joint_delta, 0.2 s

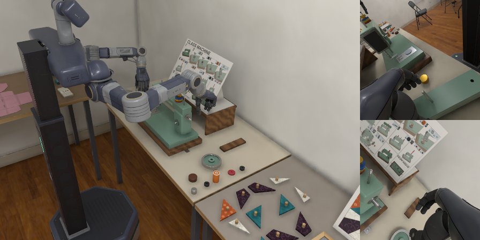R joints 81 100 -89 93 102 -53 -2, 504 -380 1050, -1 0 -100, 97 24 -1, 39, tips 15 20 125, 23 73 125, 6 73 125, -10 40 66, -21 39 59. L joints 46 69 -84 55 106 -95 -90, 473 260 866, -20 4 -98, 21 98 0, 78, tips 15 -1 124, 21 -93 126, 4 -93 125, -13 -94 122, -27 -95 107. Torso joints 590. Base. Camera -303 -1429 1879, 45 70 -56, 84 -54 1

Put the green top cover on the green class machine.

R499500500500500500500501t500500500i501501500m500501500l500500499 L499497499496498502496501t500500500i500500500m500500500r500499500l500500500 B500500500
